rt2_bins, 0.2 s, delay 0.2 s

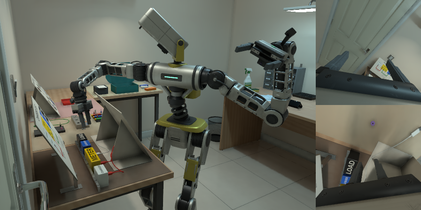R 301 -418 103, -1 21 -98, -100 -7 0, 34. L 339 406 514, 91 -41 -10, -34 -85 40, 110. Base. Camera 1191 522 581, -84 -46 -28, -49 87 2

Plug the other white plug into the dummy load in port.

0 111 104 127 128 128 100 177 128 128 128 128 128 128 0 128 128 128
